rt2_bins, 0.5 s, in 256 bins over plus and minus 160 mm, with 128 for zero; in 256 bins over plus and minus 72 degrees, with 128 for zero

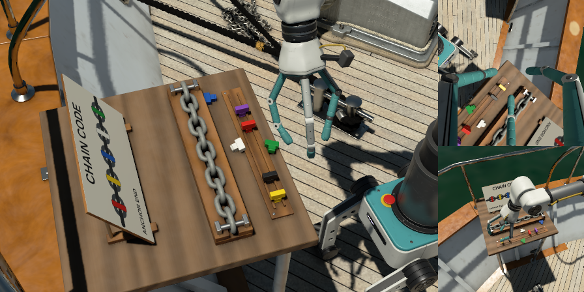R 495 94 1038, 2 42 -91, 98 15 9, 65, tips 0 -37 200, 34 20 200, -34 20 200. Base. Camera 882 696 1928, -20 -58 -79, -94 35 -1

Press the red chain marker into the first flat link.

0 135 72 89 139 162 80 203 128 134 127 122 125 127 135 124 127 128 128 128
